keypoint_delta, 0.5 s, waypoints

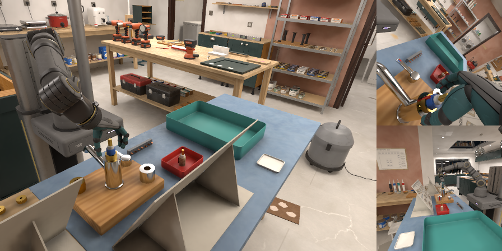R -197 389 562, 2 100 -3, 68 1 73, 57, tips 13 5 105, 20 74 106, 5 74 106. Base. Camera 560, 3 47 88, 100 -6 0

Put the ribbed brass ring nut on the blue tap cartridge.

R500487500497499497503499504t500498500i500501500m501502500 B500500500
